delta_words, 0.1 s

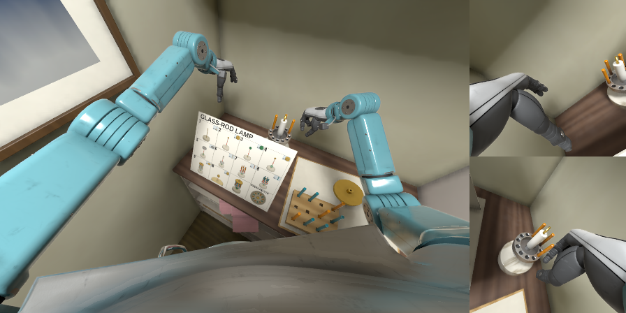R 287 463 451, -1 100 1, -31 -1 95, 9, tips 15 30 124, 15 63 126, 7 44 73. L -29 345 557, 10 99 12, -47 15 -87, 96, tips 15 12 123, 21 -106 124, 4 -106 125. Base. Camera 701, 0 82 57, 100 0 0

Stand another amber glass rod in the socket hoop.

R right 9 down 5 near 54 ccw 6 open 1t500500500i500500500m500500501 L right 0 B500500500
